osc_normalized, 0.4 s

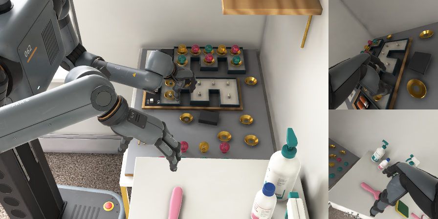R 450 -241 1163, -1 -1 -100, 100 0 -1, 96, tips 17 -13 122, 29 106 123, 6 107 125, -18 107 121. L 468 273 858, 0 0 -100, -56 -83 0, 31, tips 17 -14 124, 26 -78 125, 6 -44 75, -13 -40 66. Camera 586 -766 1850, -13 68 -72, 99 15 -3

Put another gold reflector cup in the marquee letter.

[0.000, 0.000, 0.000, 0.000, 0.000, 0.000, -1.00, 0.000, 0.000, 0.000, 0.000, 0.000, 0.000, 0.000, 0.000, 0.000, 0.000, 0.000, 0.000, 0.023, -0.336, -0.075, 0.000, 0.000, 0.000, 0.36, 0.000, 0.000, 0.000, 0.000, 0.000, 0.000, 0.000, 0.000, 0.000, 0.000, 0.000, 0.000]
